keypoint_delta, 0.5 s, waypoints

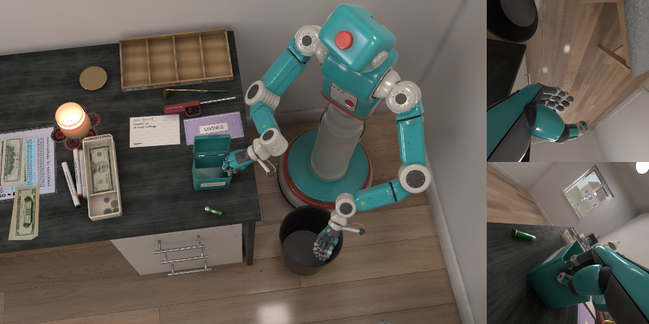R -38 1438 579, -39 91 -13, -87 -41 -29, 0, tips 11 26 82, 14 34 83, 2 33 81, -8 32 80, -18 32 72. L 237 1560 366, -33 3 -94, 20 -97 -10, 30, tips 9 -11 82, 14 -51 83, 3 -51 83, -8 -52 80, -19 -53 72. Camera 2253, 0 92 39, 100 0 0

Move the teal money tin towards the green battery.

R470500512506500485509500478t501525485i497483491m501496497r500498499l501498499 L500500500499504501501496500t500500500i500500500m500500500r500500500
